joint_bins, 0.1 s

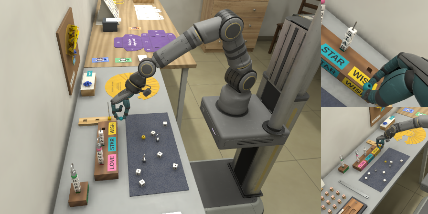R joints -19 22 -13 102 27 20 -11, 565 99 77, -1 18 -98, 100 1 -1, 4, tips 13 27 105, 13 52 106, 5 37 59. Torso joints 458. Camera 546 812 665, -15 -78 -60, -99 15 5

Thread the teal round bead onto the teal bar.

122 138 124 108 123 139 140 0 128 128 128 128 128 128 128 128 128 128
